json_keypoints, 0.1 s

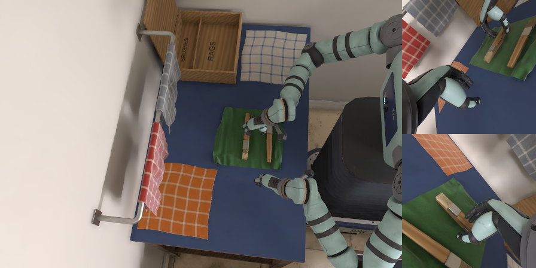R 485 -6 59, -7 0 -100, 100 0 -7, 34, tips 12 16 105, 18 63 105, 3 63 105. L 432 197 82, 8 -4 -100, -94 34 -9, 30, tips 13 -18 104, 18 -61 105, 3 -61 105. Base. Camera 506 538 1364, 13 -37 -92, -99 -12 -9
{"right": {"points": [493.6, -6.3, 178.8, 458.2, -6.4, 61.0, 512.1, -6.1, 57.1], "thumb": [12.4, 16.1, 104.7], "index": [18.2, 62.7, 105.4], "middle": [3.4, 62.8, 105.5]}, "left": {"points": [422.4, 201.4, 201.6, 408.3, 205.3, 79.9, 455.1, 188.3, 84.2], "thumb": [12.8, -18.2, 104.1], "index": [17.8, -60.8, 105.1], "middle": [3.2, -60.9, 105.0]}, "base": [0.0, 0.0, 0.000]}

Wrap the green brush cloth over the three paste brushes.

{"right": {"points": [474.3, -5.7, 177.1, 441.3, -6.2, 58.6, 495.3, -5.4, 55.9], "thumb": [12.5, 16.5, 104.7], "index": [18.1, 62.7, 105.4], "middle": [3.5, 62.0, 105.4]}, "left": {"points": [422.5, 201.7, 201.1, 408.3, 205.6, 79.4, 455.3, 188.5, 83.7], "thumb": [12.9, -18.0, 104.1], "index": [17.7, -60.9, 105.0], "middle": [3.3, -60.9, 104.9]}}
